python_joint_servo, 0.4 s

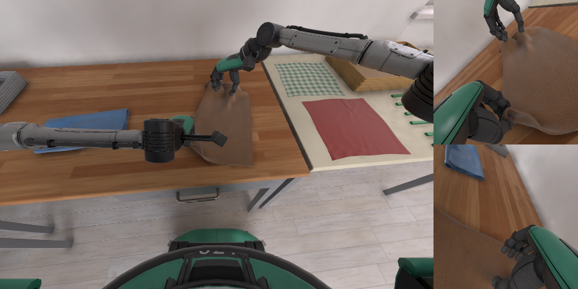R joints 97 29 -99 72 112 -44 -31, 614 -23 898, 3 5 -100, 44 90 5, 40, tips 15 19 124, 21 74 125, 4 74 125, -13 75 122, -28 77 109. L joints 82 49 -96 136 27 -87 92, 411 88 862, 9 1 -100, -100 0 -9, 1, tips 15 -43 122, 23 -59 125, 4 -59 125, -13 -54 122, -27 -55 110. Torso joints 230. Base. Head 0 49. Camera 136 6 1267, 55 0 -84, 0 -100 1
right.servo_j([1.693, 0.504, -1.724, 1.255, 1.948, -0.771, -0.538])
right.gripper.move(0.040)
right.move_thumb(0.015, 0.019, 0.124)
right.move_index(0.021, 0.074, 0.125)
right.move_middle(0.004, 0.074, 0.125)
right.move_ring(-0.013, 0.075, 0.122)
right.move_little(-0.028, 0.077, 0.109)
left.servo_j([1.429, 0.852, -1.674, 2.379, 0.474, -1.512, 1.602])
left.gripper.move(0.001)
left.move_thumb(0.015, -0.043, 0.122)
left.move_index(0.023, -0.059, 0.125)
left.move_middle(0.004, -0.059, 0.125)
left.move_ring(-0.013, -0.054, 0.122)
left.move_little(-0.027, -0.055, 0.110)
torso.move(0.230)
base.move(0.000, 0.000, 0.000)
head.move(-0.001, 0.850)

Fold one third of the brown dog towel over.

right.servo_j([1.696, 0.503, -1.726, 1.259, 1.945, -0.769, -0.532])
right.move_index(0.021, 0.073, 0.125)
right.move_middle(0.004, 0.075, 0.126)
right.move_little(-0.028, 0.078, 0.109)
left.servo_j([1.429, 0.859, -1.675, 2.384, 0.473, -1.510, 1.602])
left.gripper.move(0.000)
left.move_thumb(0.019, -0.068, 0.109)
left.move_index(0.020, -0.041, 0.118)
left.move_middle(0.004, -0.050, 0.122)
left.move_little(-0.027, -0.056, 0.110)
base.move(0.000, 0.001, 0.005)
head.move(-0.003, 0.848)
